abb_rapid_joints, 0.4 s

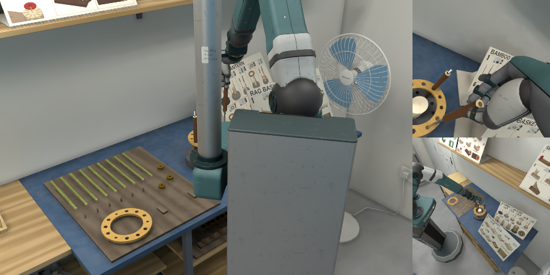R joints -25 31 109 3 0, 574 258 1187, 0 0 -100, 90 43 0, 7, tips 15 35 124, 24 56 126, 7 58 125. Torso joints 888. Base. Camera -846 -12 1764, 85 21 -48, 23 -97 -2
MoveAbsJ [-25.1,30.8,109.4,3.0,-0.1], vmax, fine, tool0;
g_MoveTo 6.8;
Set_thumb [15.0,35.1,124.1];
Set_index [23.9,55.6,126.0];
Set_middle [6.6,58.1,125.2];
Set_torso [887.7];
Set_base [0.0,0.0,0.0];

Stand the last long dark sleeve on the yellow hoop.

MoveAbsJ [-25.6,35.8,109.7,-2.4,-0.1], vmax, fine, tool0;
g_MoveTo 0.0;
Set_thumb [15.0,41.6,122.1];
Set_index [23.9,53.6,125.0];
Set_middle [6.3,53.6,123.2];
